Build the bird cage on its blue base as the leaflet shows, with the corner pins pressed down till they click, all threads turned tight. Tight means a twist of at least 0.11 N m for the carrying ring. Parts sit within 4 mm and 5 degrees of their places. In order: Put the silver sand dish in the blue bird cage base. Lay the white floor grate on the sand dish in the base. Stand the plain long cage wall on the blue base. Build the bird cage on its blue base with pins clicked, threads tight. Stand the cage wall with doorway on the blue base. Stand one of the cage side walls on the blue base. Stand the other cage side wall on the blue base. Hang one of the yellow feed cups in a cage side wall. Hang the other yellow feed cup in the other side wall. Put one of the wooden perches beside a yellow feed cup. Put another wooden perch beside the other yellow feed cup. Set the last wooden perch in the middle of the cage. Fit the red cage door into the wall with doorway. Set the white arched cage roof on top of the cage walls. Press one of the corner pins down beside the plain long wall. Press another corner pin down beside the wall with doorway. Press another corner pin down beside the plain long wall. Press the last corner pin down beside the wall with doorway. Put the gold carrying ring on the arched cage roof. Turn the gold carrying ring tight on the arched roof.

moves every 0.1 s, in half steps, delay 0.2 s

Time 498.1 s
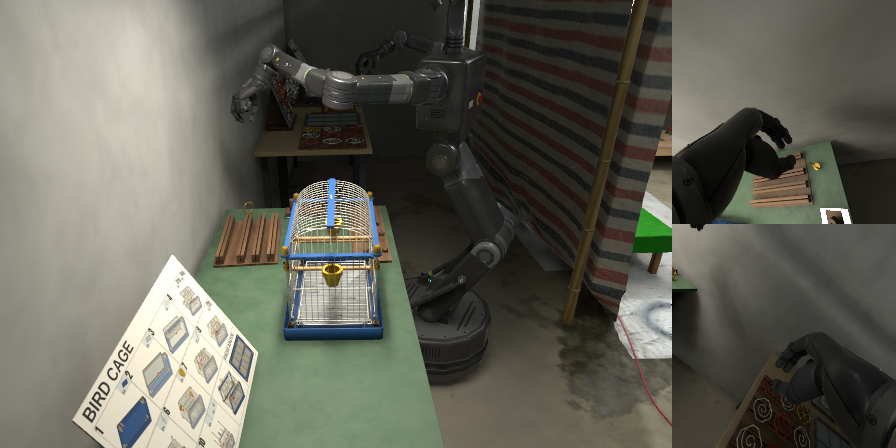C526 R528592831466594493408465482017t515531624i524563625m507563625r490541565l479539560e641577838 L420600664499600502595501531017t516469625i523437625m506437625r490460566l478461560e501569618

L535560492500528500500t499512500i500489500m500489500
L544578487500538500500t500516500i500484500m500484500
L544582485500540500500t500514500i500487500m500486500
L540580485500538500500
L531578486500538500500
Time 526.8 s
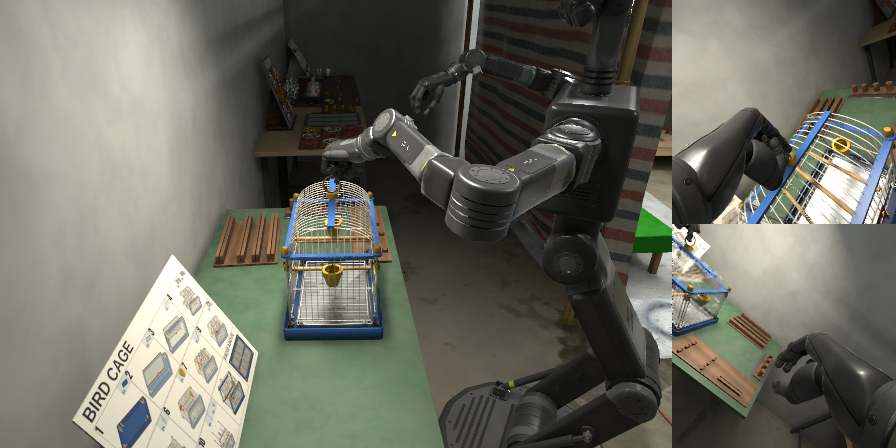C526 R567592649466594493408465482017t515531624i524563625m507563625r490541566l479539560e680577656 L499602518478594526578533447000t521456580i517449625m506457574r490460566l477461560e556573417

L460498493i500501500
L460498510
L470500527
L484500537
L504500540
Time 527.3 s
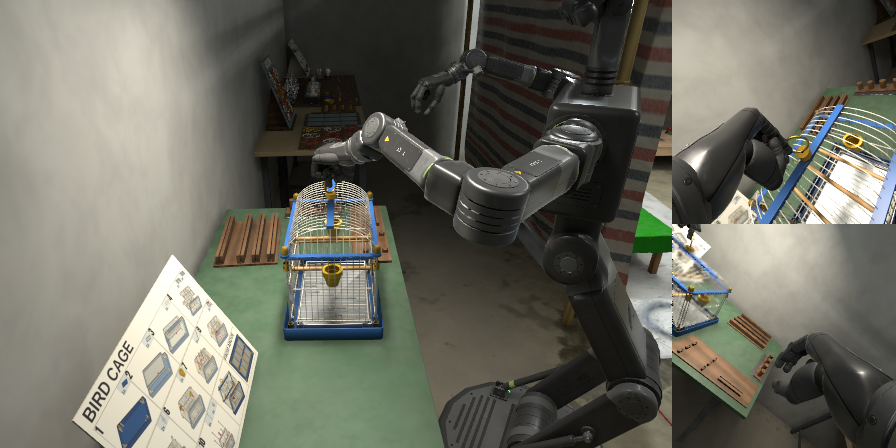C526 R567592648466594493408465482017t515531624i524563625m507563625r490541566l479539560e680577656 L491602515478594526578533447000t521456580i518454624m506457574r490460566l477461560e554573419

Re499500502 L522498537i499498501e485492516
L539498521
L545498507i499500500
L541498484i500501500
L529498470
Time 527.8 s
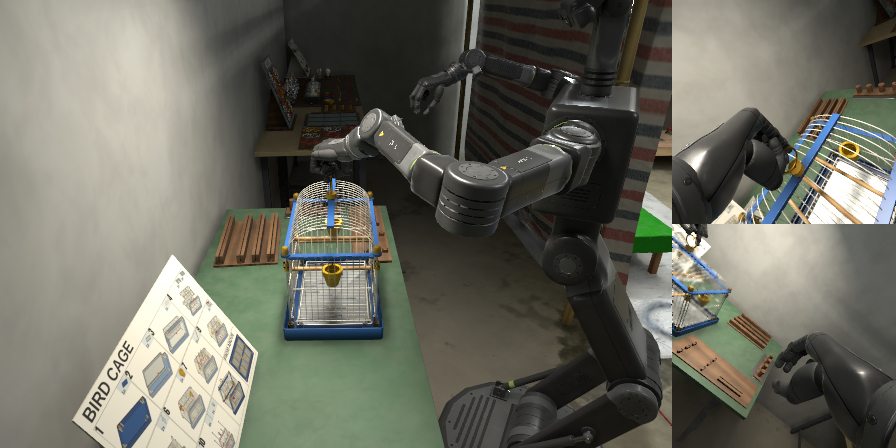C526 R567592648466594493408465482017t515531624i524563625m507563625r490541566l479539560e680577656 L494602522478594526578533447000t521456580i517451625m506457574r490460566l477461560e551572421

L511500459
L496498460
L492498471i500503499
hold
Li500502499
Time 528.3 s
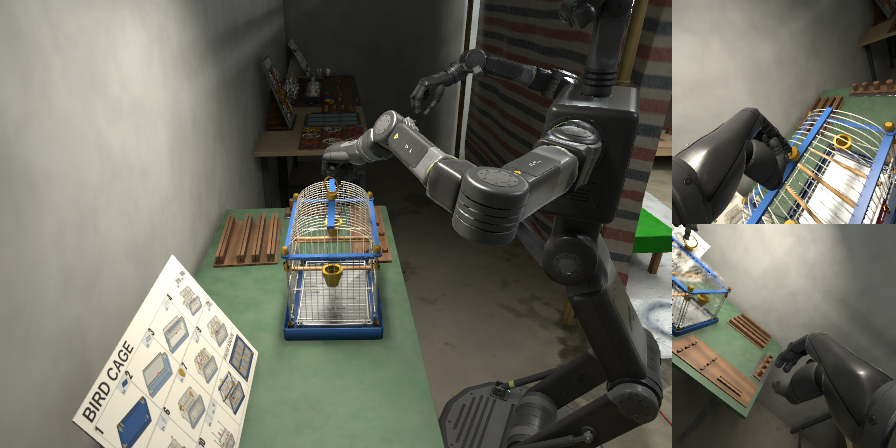C526 R567592648466594493408465482017t515531624i524563625m507563625r490541566l479539560e680577656 L498602516478594526578533447000t521456580i517451625m506457574r490460566l477461560e556573416

Li500501500
Li500501500
Li500501500
L496498499i500499500
L482498495i500498501
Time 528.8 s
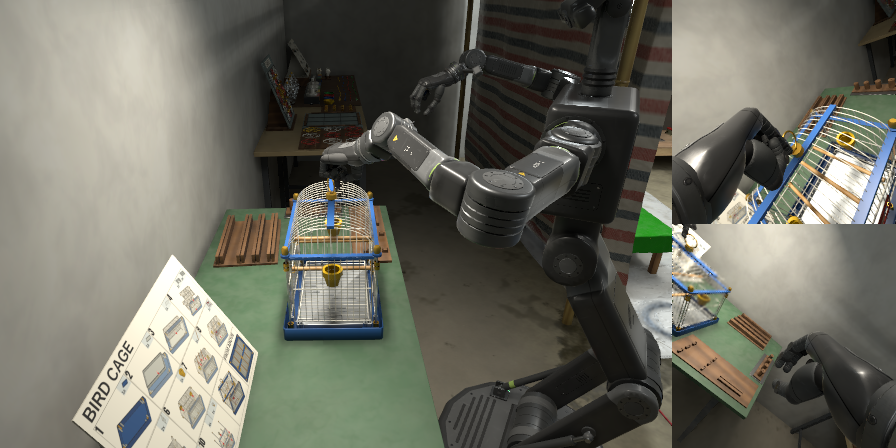C526 R567592648466594493408465482017t515531624i524563625m507563625r490541566l479539560e680577656 L498602514478594526578533447000t521456580i518454624m506457574r490460566l477461560e557574415

L468500494
L462500505i499496501
L465500519
L479498533
L492498538i499494502
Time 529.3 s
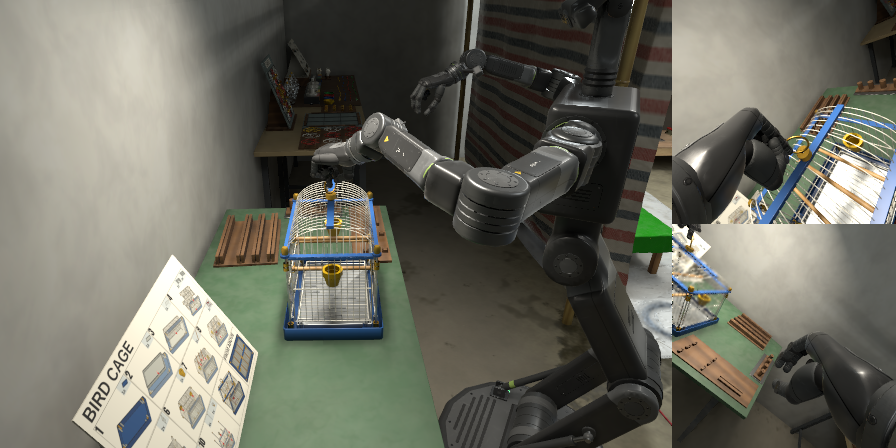C526 R567592648466594493408465482017t515531624i524563625m507563625r490541566l479539560e680577656 L491602515478594526578533447000t521456580i518455623m506457574r490460566l477461560e554573418

L499498525i499493502
L499492508i499493502
L503472499500496500500i499495502
L503454497499490497500i500503499
L505456498497478492500i501506499
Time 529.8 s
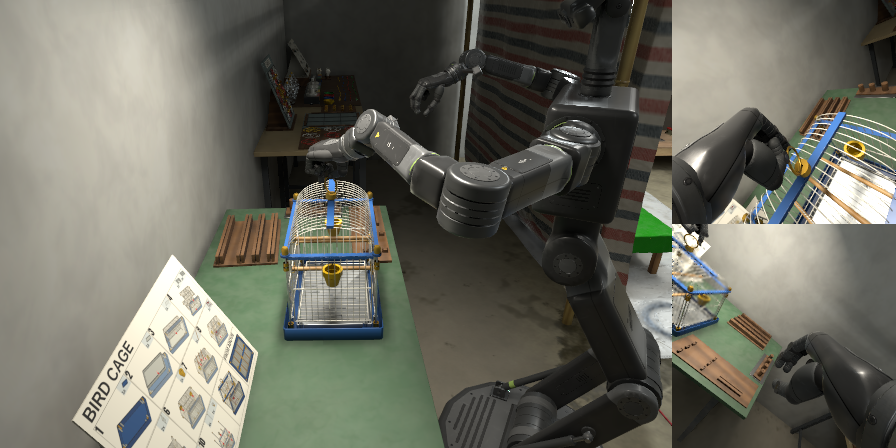C526 R567592648466594493408465482017t515531624i524563625m507563625r490541566l479539560e680577656 L490600520478594526579533447000t521456580i516446626m506457574r490460566l477461560e551573422

L504472500496468488500i501505499e478476528
L506484500494464487500i500502500
L506486500494464489500
L507488498494464487500i500501500
L506490500494464487500
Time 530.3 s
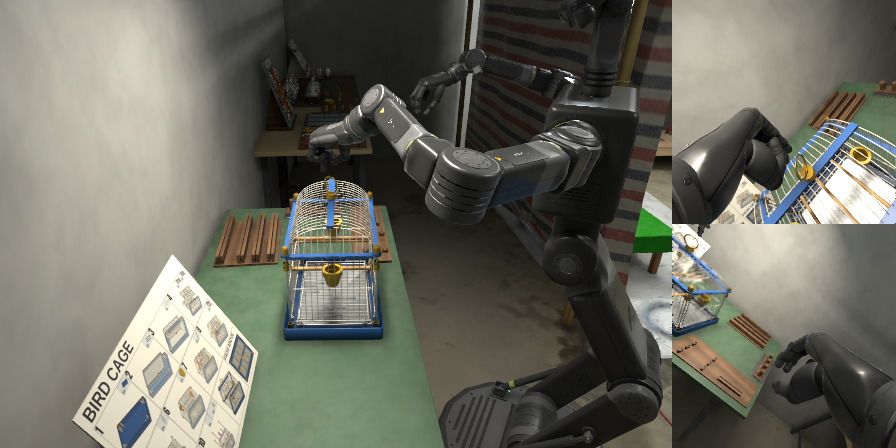C526 R567592648466594493408465482017t515531624i524563625m507563625r490541566l479539560e680577656 L491593519481597518592524468000t521456580i517452625m506457574r490460566l477461560e546568428

L506492500492464486500
L506492500492464486500
L504490500494464487500
L505490498494464487500
L507492498494464487500e481472548
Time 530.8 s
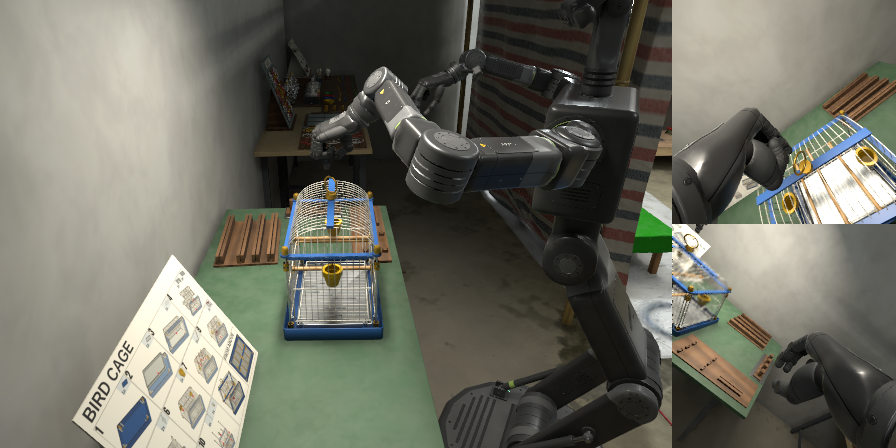C526 R567592648466594493408465482017t515531624i524563625m507563625r490541566l479539560e680577656 L492592519488599508599512497000t521456580i517453624m506457574r490460566l477461560e540563438

L507492498492464486500
L505492498492464486500
L505492498494466489500
L503494499497478492500
L503496499499492497500
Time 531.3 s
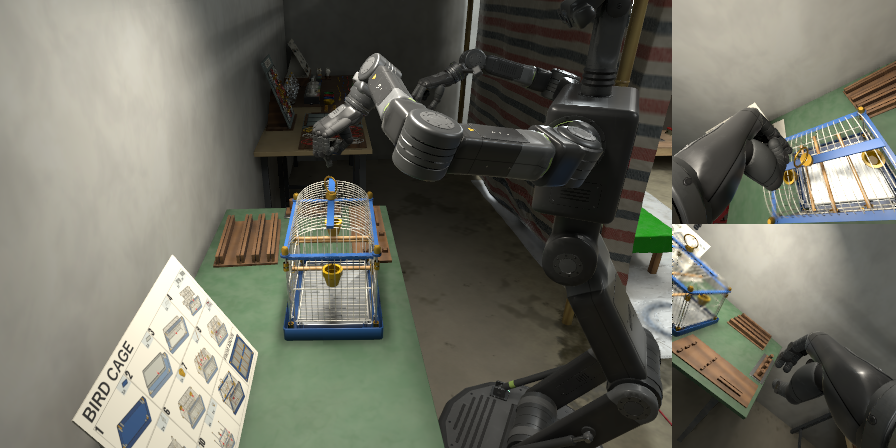C526 R567592649466594493408465482017t515531624i524563625m507563625r490541566l479539560e680577656 L494590518498600501596501527000t521456580i517453624m506457574r490460566l477461560e536558449

hold
hold
hold
hold
hold
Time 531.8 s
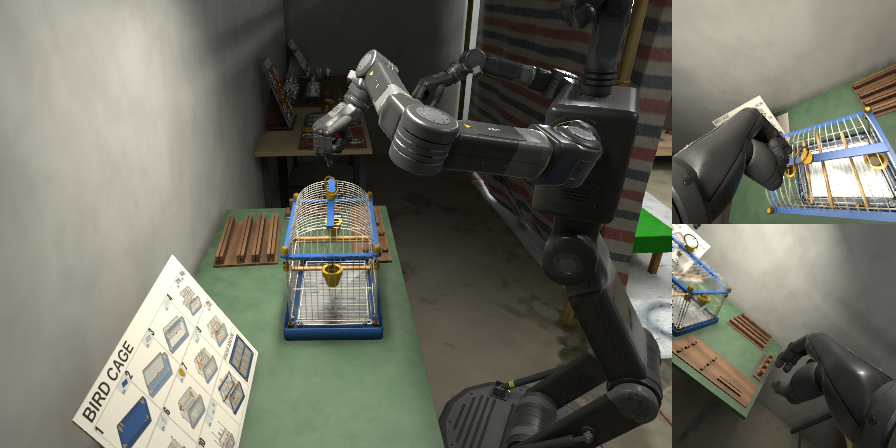C526 R567592649466594493408465482017t515531624i524563625m507563625r490541566l479539560e680577656 L494590519500600500595500530000t521456580i517453624m506457574r490460566l477461560e535558450

hold
Lt500499507i499489503m500500505
Lt498510531i499473505m499497523
Lt495535543i502454502m499474543l501500500
Lt495553534i506455498m500449544
Lt497545514i505471496m501442526l501500500
Lt499527500i505482496m501464507
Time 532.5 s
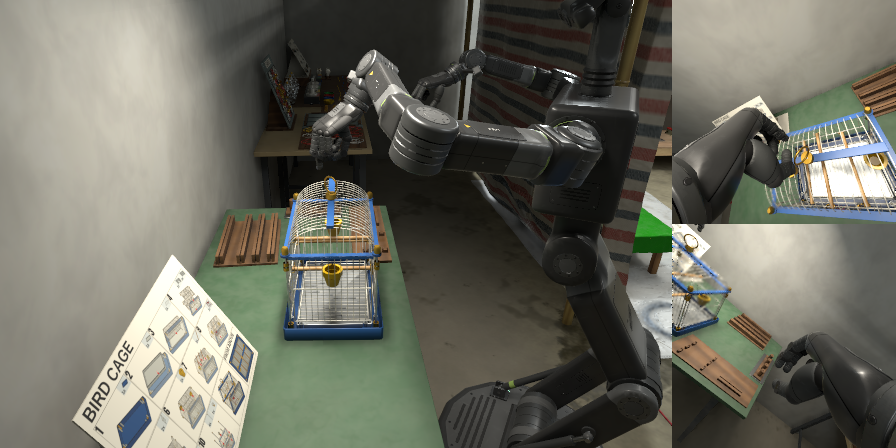C526 R567592648466594493408465482017t515531624i524563625m507563625r490541566l479539560e680577656 L494590519500600500595500530047t517485624i519412628m505434618r490460566l478461560e535558450

Lt499510498m501482500
hold
Lm500496500
L501504498500498500500t500492501i500506501m500504499
L501522496500490500500t500489501i500512501m500511499
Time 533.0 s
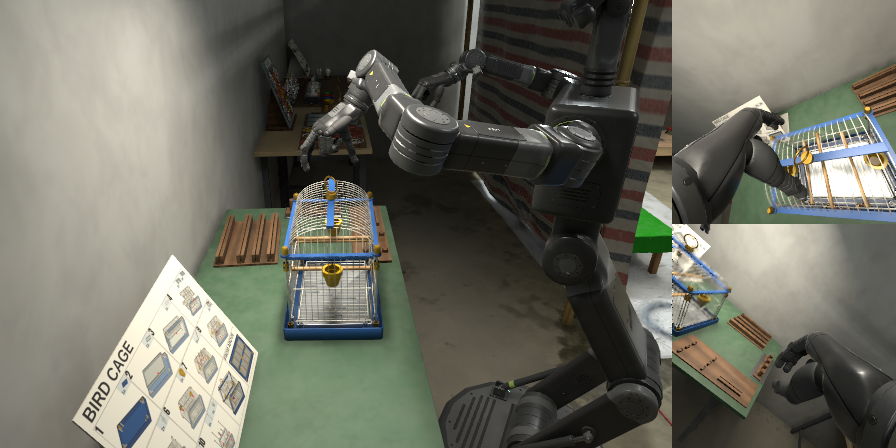C526 R567592649466594493408465482017t515531624i524563625m507563625r490541566l479539560e680577656 L494590519500600500595500530096t515512623i524394624m506394626r490460566l478461560e535558450

L501540496500486500500t500485501i500514501m500512500
L501550498500490500500t500488500i500512500m500513500
L501550498t500488500i500511500m500513500
L501548498t500494500i500504500m500511500
L501548496t500495500i500504500m500505500
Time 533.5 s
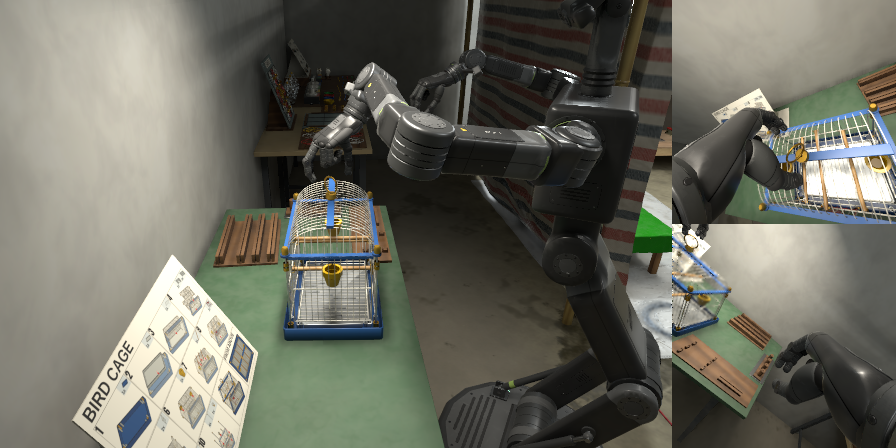C526 R567592649466594493408465482017t515531624i524563625m507563625r490541566l479539560e680577656 L494599519500600500593500537066t515493624i523413626m506411625r490460566l478461560e534561451

L503548499i500501500m500500501e500512496
L503542497t500491500i500505500m500502500r500499499l501499499
L501524498t500499500i500502500m500502500r500499500l501500500
Lt500493500i500504500m500505499l500500499
Lt500503500i501500500m500501500r500500501l500500501
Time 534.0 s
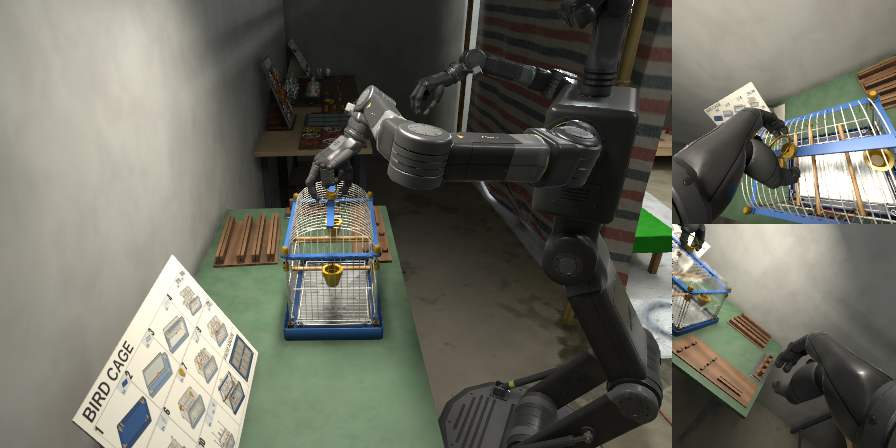C526 R567592649466594493408465482017t515531624i524563625m507563625r490541566l479539560e680577656 L494610518500600500593500537052t515485624i523418626m506418625r490460565l479461559e534565450

Lt500498500i500504500m500503500
Lt500496500i500505500m500505500
Lt500496500m500505500
Lt500496500i500506500m500505500l500500499
Lt500496500i500506500m500505500
Lt500496500i500506500m500505500
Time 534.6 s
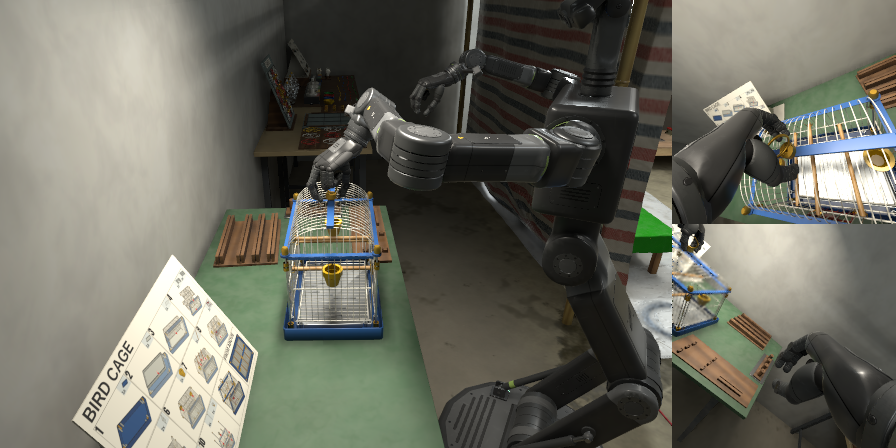C526 R567592649466594493408465482017t515531624i524563625m507563625r490541566l479539560e680577656 L494610518500600500593500537042t515481625i524424626m506424625r490460566l479461560e534565450

Lt500496500i500506500m500505500
Lt500496500i500506500m500505500
Lt500495500i500506500m500505500
Lt500495500i500506500m500505500
Lt500495500i500506500m500505500
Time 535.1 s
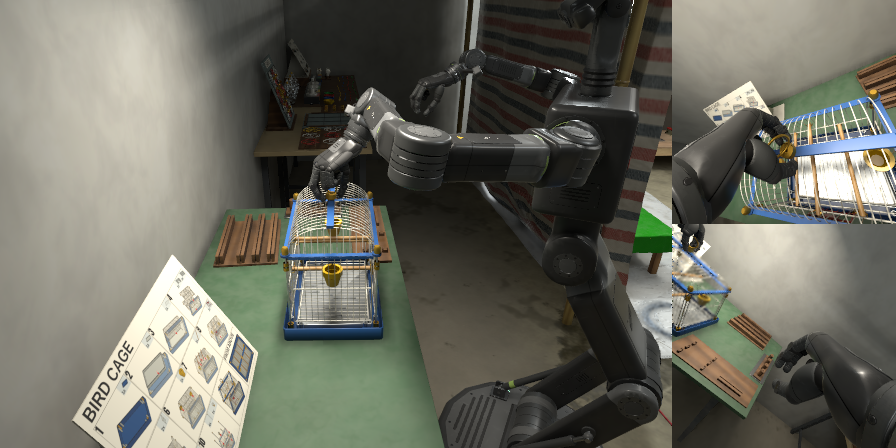C526 R567592648466594493408465482017t515531624i524563625m507563625r490541566l479539560e680577656 L494610519500600500593500537028t515476625i524434626m506432625r490460566l479461559e534565450

Lt500495500i500506500m500505500
Lt500500499i500501499m500505500
Lt500497499i500503499m500501500
Lt500487497i499508498m500504498r500500498l500500499
Lt501479494i498511497m500506497r500500497l501500497
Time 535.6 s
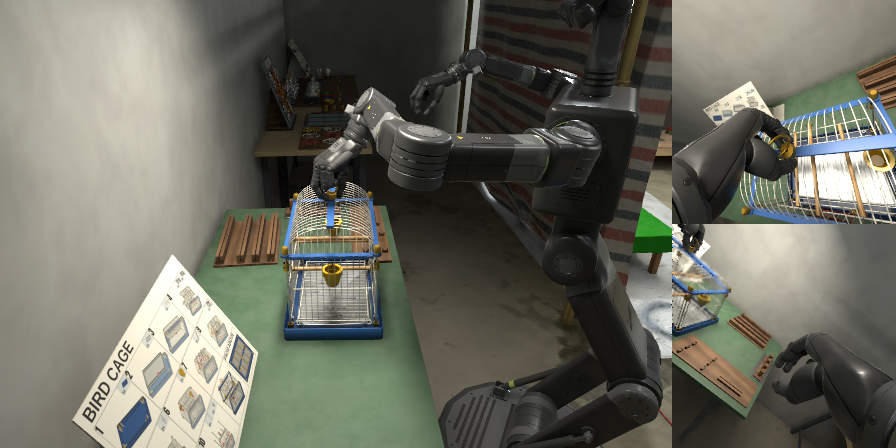C526 R567592648466594493408465482017t515531624i524563625m507563625r490541566l479539560e680577656 L494610518500600500593500537021t515474625i524438626m506438626r490460566l479461559e534565450

Lm500507497
Li498511496r500500497l501499497
Lt502481495r500500497
Ll500500498
Lr500500497l500500498
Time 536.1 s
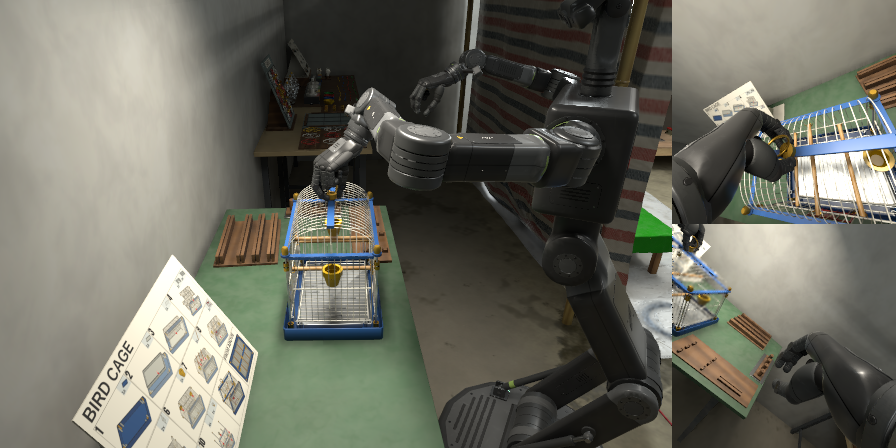C526 R567592649466594493408465482017t515531624i524563625m507563625r490541566l479539560e680577656 L494610519500600500593500537018t515471624i524439626m506439625r490460562l479460556e534565450

hold
L501498498500518500500r500500497l500499498
L501498498500546500500
L501498496500566500500
L501498496500572500500t503481494r499499498l500499498
L503498497500570500500t503479493i497512496m499508496
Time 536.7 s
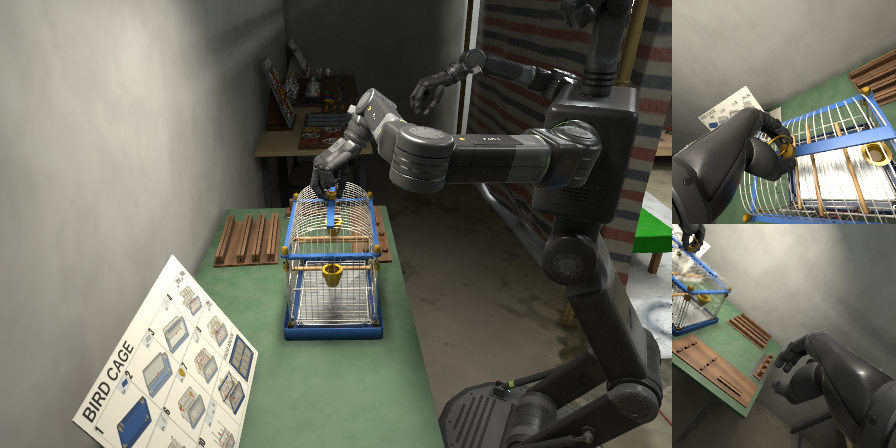C526 R567592649466594493408465482017t515531624i524563625m507563625r490541566l479539560e680577656 L494610519500600500598500519018t515471625i525439626m506439625r490460558l479459553e536566444

L503498497500570500500t502477492i497514496m499509496
L503498499502572501500t501475491i497515495m500510496r500498499e526510454
Re500502500 L501498498502572501500t500475491i497517494
L503498499500572500500t499475491e520504469
L503500499500572500500t498478493i497516495m500507497
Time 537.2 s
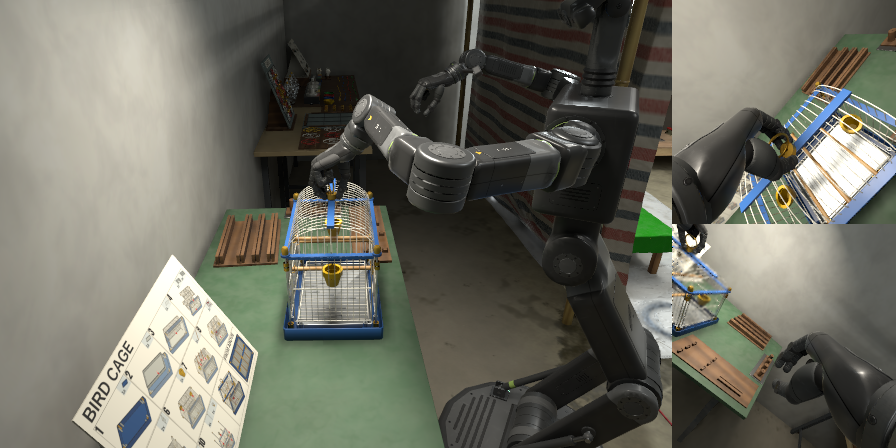C526 R567592648466594493408465482017t515531624i524563625m507563625r490541566l479539560e680576656 L494610518500600500591500459017t518471625i524437627m506440625r490458556l478458551e542569432

L504498501500572500500t496476492i497517494
L504498500500572500500t495476491m500507496
L503498499500554500500
Lt494476491i498518493
L504498500500498500500
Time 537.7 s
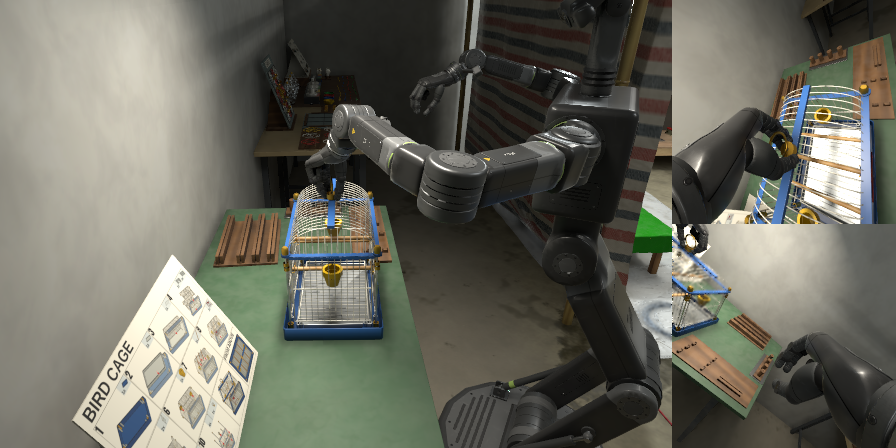C526 R567592648466594493408465482017t515531624i524563625m507563625r490541566l479539560e680577656 L494610518500600500553500415016t521470624i523437627m506441624r490457556l478458551e544571430

L504498500500476500500t492476491m500506497
L504498500500476500500
Lt492476491i497517494
hold
hold
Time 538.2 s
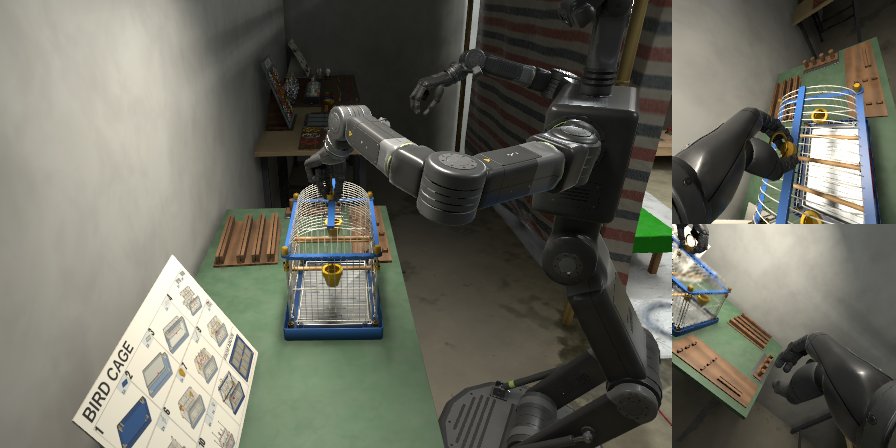C526 R567592648466594493408465482017t515531624i524563625m507563625r490541566l479539560e680577656 L494610518500600500558500419016t519470624i525438626m506440624r490457556l478458551e544571430

Lt495484495i497511497m500505498
Lt499496499i499502499m500501499
Lt500501500i500499500m500499500
Lt500501500i500499500m500499500
Lt499502500i500499500m500498500
Lt499502500i500498500m500498500
Lt498506500i500491499m500493500r500501502l500501501
Lt498511500i499487499m500485501r500503503l501503503
Lt497512500i499487499m500484501r500502506l501502505
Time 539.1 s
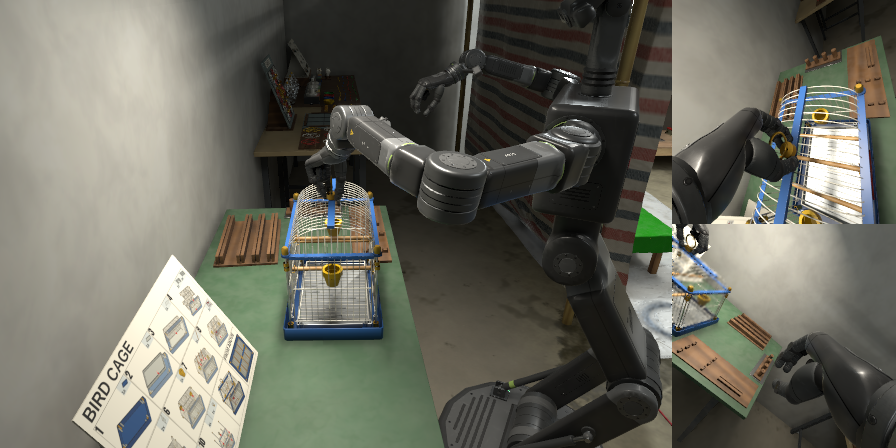C526 R567592648466594493408465482017t515531624i524563625m507563625r490541566l479539560e680577656 L494610518500600500558500419025t518474625i525433626m506435624r490458556l478459551e544571430

Li499492500m500490501r500501504
Lt498504500i499497500r500500503l500500502
Lr500500502l500499503
Lr500500502
Lr500500502l500500503
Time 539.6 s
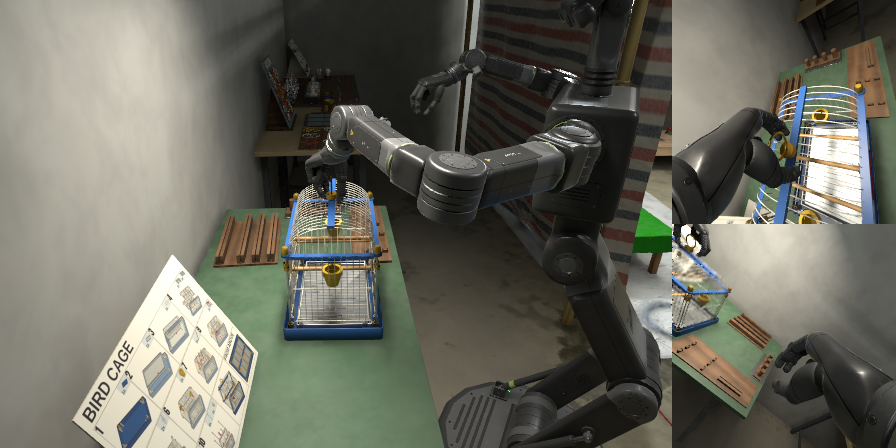C526 R567592648466594493408465482017t515531624i524563625m507563625r490541566l479539560e680577656 L494610518500600500558500419050t515486625i524421626m506421626r490460562l479461556e544571430

L501488498r500500502
L501456498r500500502
L503424499r500500502
L503406499e496468511
L503404499e494466515
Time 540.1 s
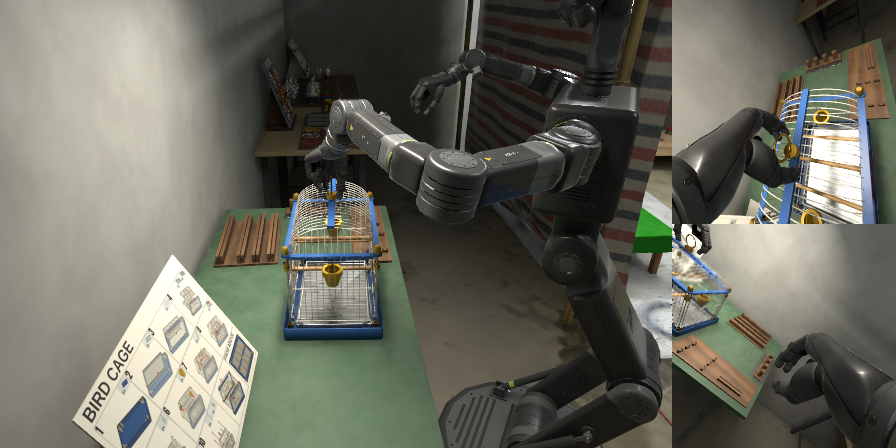C526 R567592648466594493408465482017t515531624i524563625m507563625r490541566l479539560e680577656 L494603518500600500558500419051t515486625i524421626m506421626r490460565l478461559e544569430

L503404499e493466519
L503416499e493470519
L503448499
L501478498
L501496498
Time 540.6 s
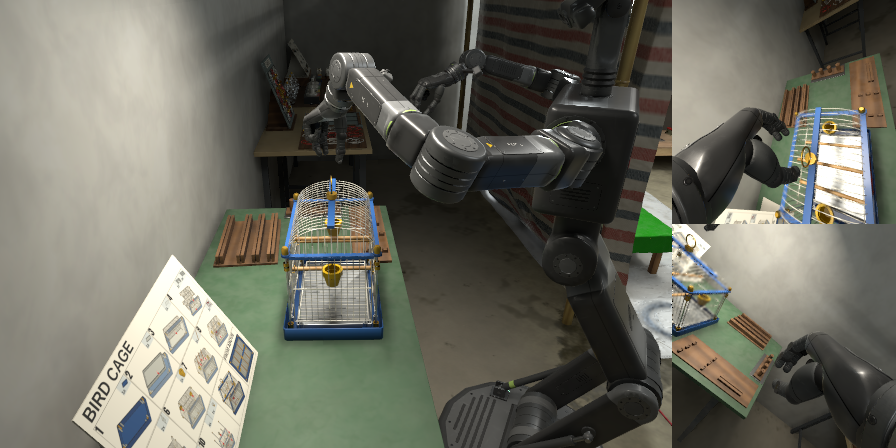C526 R567592648466594493408465482017t515531624i524563625m507563625r490541566l479539560e680577656 L494583518500600500558500419051t515486625i524421626m506421626r490460566l478461559e543562434

hold
hold
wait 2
L503504499500484500500t500502500i500498500m500498500
L503510499500468500500
L501512498500458500500i500498500
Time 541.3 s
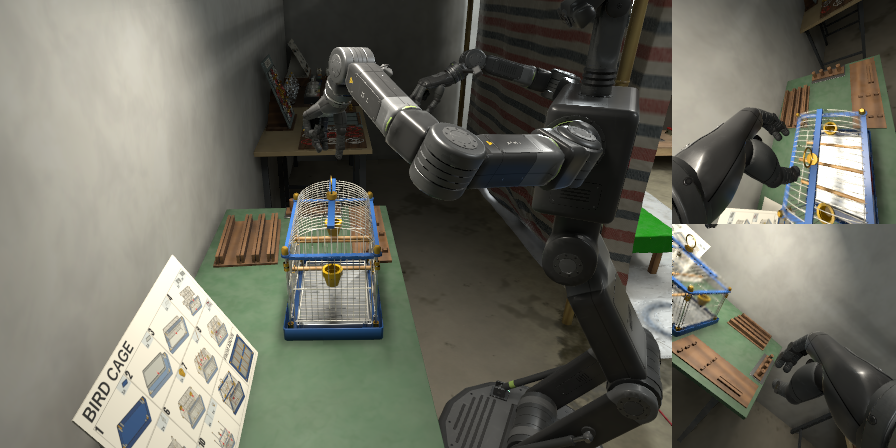C526 R567592648466594493408465482017t515531624i524563625m507563625r490541566l479539560e680577656 L494583518500600500561500420051t515486625i524420626m506420626r490460566l478461559e543562434

L500512500500458500500
L502512501499458502500
L502512501499460502500
L503512499500460500500
L503512499500460500500
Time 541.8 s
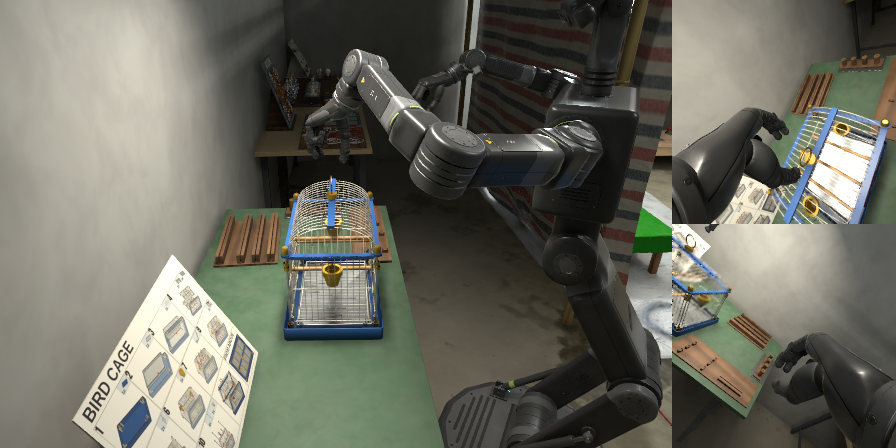C526 R567592648466594493408465482017t515531624i524563625m507563625r490541566l479539560e680577656 L494586518500600500585500447054t515488625i524419626m506419626r490460566l478461559e542561435

L500514500500460500500e494486515
L500514500500460500500e493484519
L502512501500458500500e490490520
L503514499500458500500
L503518499500460500500
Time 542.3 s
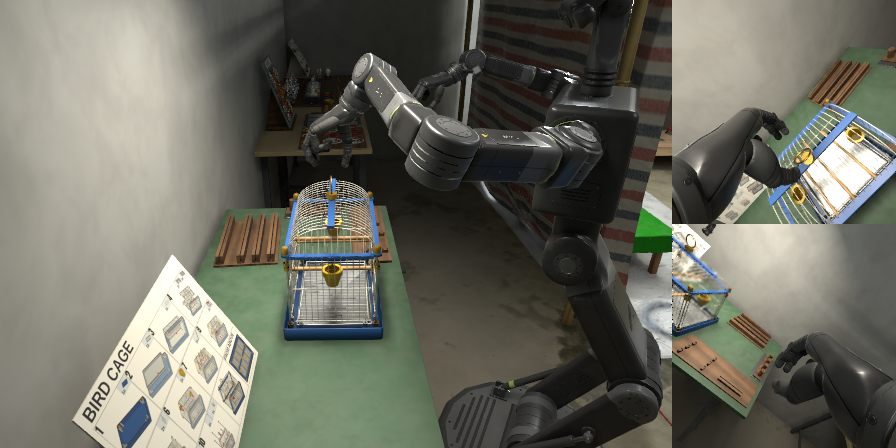C526 R567592648466594493408465482017t515531624i524563625m507563625r490541566l479539560e680577656 L494590519500600500598500479054t515488625i524419626m506419626r490460566l478461559e540559439

L501526498500464500500
L501536498500476500500
L501546498500488500500
L501550498
L503552499
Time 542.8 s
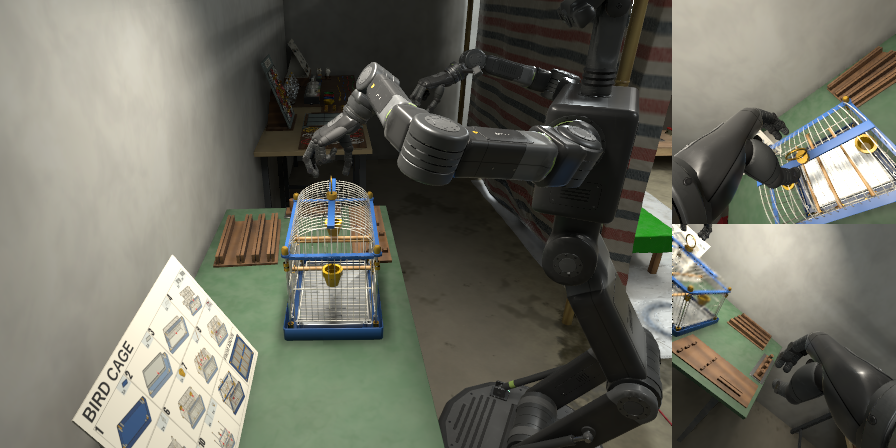C526 R567592649466594493408465482017t515531624i524563625m507563625r490541566l479539560e680577656 L494598519500600500600500504054t515488625i524419626m506419626r490460566l478461559e538560443

L503552499
L503548499e500514496
L501530498e501504498
hold
hold
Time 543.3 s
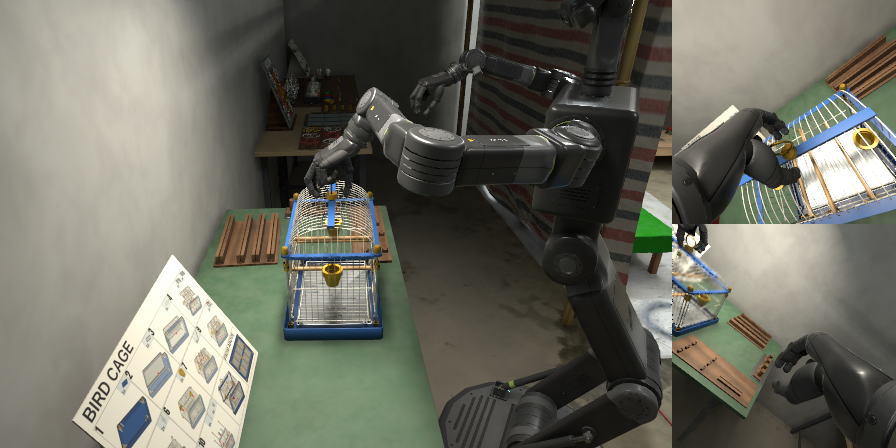C526 R567592648466594493408465482017t515531624i524563625m507563625r490541566l479539560e680577656 L494610519500600500600500504054t515488625i524419626m506419626r490460566l478461559e538564442

Lt500497500i500503500m500503500
Lt500495500i500505500m500505500
Li500505500m500505500
Lt500495500i500505500m500506500
Lt500496500i500505500m500505500
Lt500496500i500506500m500505500
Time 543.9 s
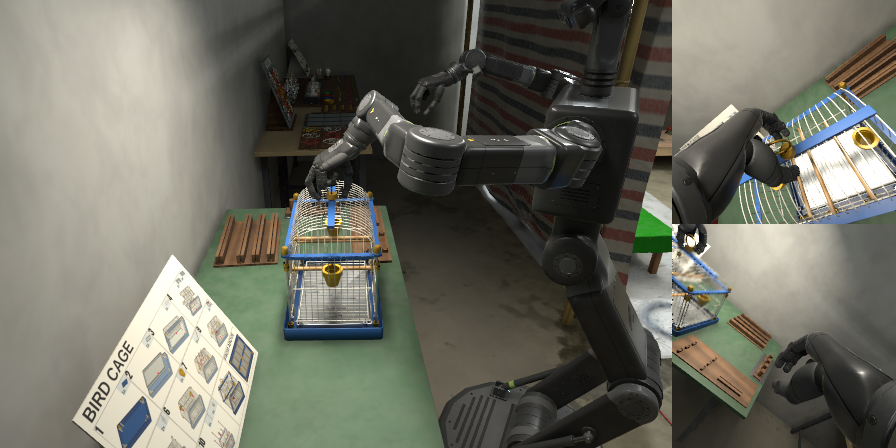C526 R567592648466594493408465482017t515531624i524563625m507563625r490541566l479539560e680577656 L494610519500600500600500504045t515484625i524423626m506424626r490460566l478461559e538564442

Lt500495500i500506500m500506500
Lt500495500i500506500m500506500
Lt500495500i500506500m500506500
Lt500495500i500506500m500506500
Lt500494500i500506500m500506500
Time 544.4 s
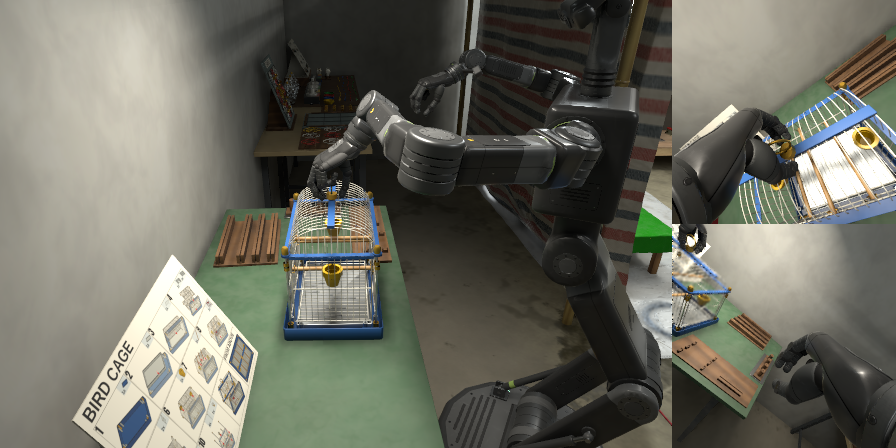C526 R567592648466594493408465482017t515531624i524563625m507563625r490541566l479539560e680577656 L494610519500600500600500504029t515477625i524432626m506433626r490460566l478461559e538564442

Lt500494500i500506500m500506500
Lt500499500i500506500m500501500
Lt500493498i499503499m500504498
Lt501483495i498507497m500508496r500500497l501500498
Lt501480494i498508497m500509496
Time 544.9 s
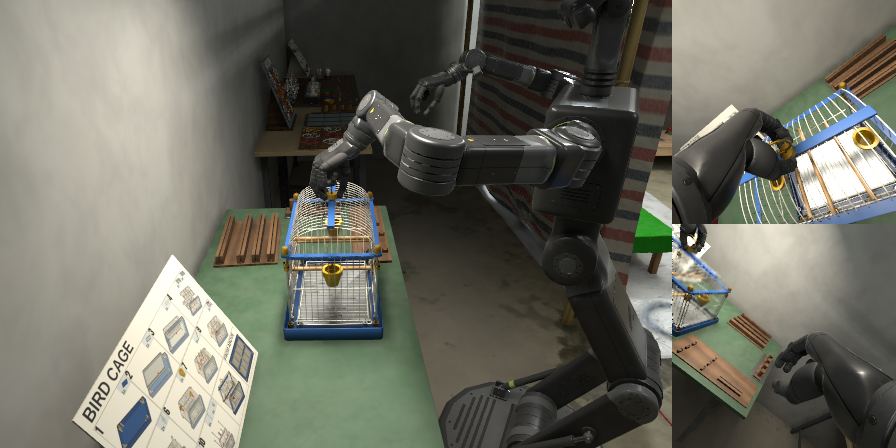C526 R567592648466594493408465482017t515531624i524563625m507563625r490541566l479539560e680577656 L494610519500600500600500504020t515473625i524439626m506437626r490460566l478461559e538564442

Li499508497r500500497l501499497
Li499509497m500510496r500500497
Lr500500497l500500498
Lr500500497l500500498
hold
Lm499510496r500499497l500499498
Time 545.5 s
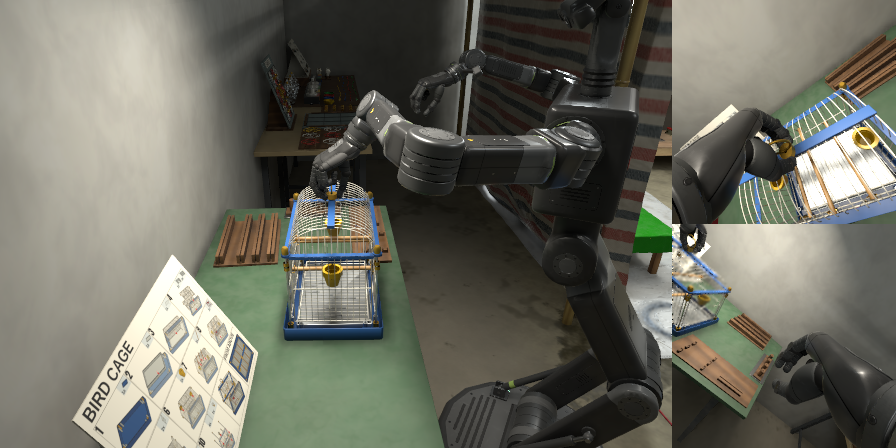C526 R567592648466594493408465482017t515531624i524563625m507563625r490541566l479539560e680577656 L494610519500600500600500504018t516472625i524439625m507438626r490460561l479460555e538564442

L501498498500508500500
L501498498500522500500
L501498496500534500500r500499498l500499498
L503498497500540500500
L503498497500542500500t499480494i498509497
L503498499502542501500t498478493i498510497m500510496r499499499
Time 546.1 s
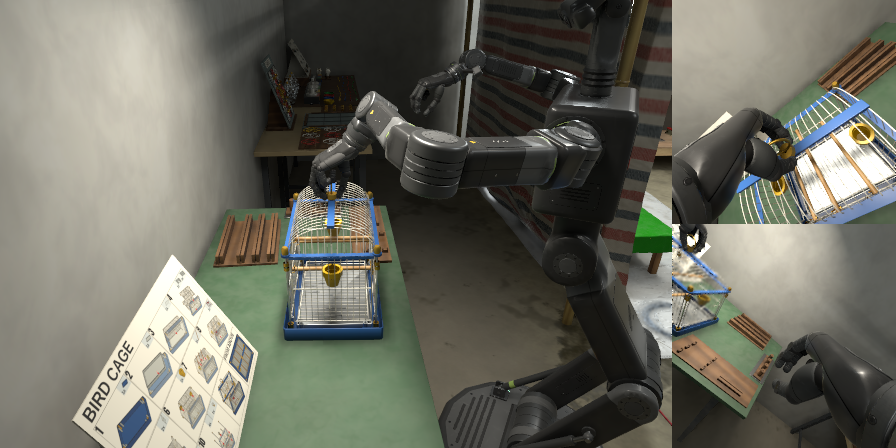C526 R567592649466594493408465482017t515531624i524563625m507563625r490541566l479539560e680577656 L494610519500600500599500488018t518472625i524439625m506439625r490459557l478459552e540565438

L503498499502532501500t498476492i498512496m500511495
Lt498475491i498513495r499498499
L502498501500506500500t497475491i498514495
hold
hold
